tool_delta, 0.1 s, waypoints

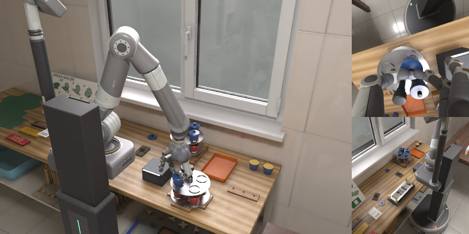R 11 956 1202, 0 100 0, -65 0 76, 7, tips 0 -14 157, 30 95 176, 0 17 159, -30 95 176. Base. Camera 1098, 0 48 88, 100 0 0

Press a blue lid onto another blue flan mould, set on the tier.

R500499504500499499493t500512493i500501501m500479488r500501500 B500500500
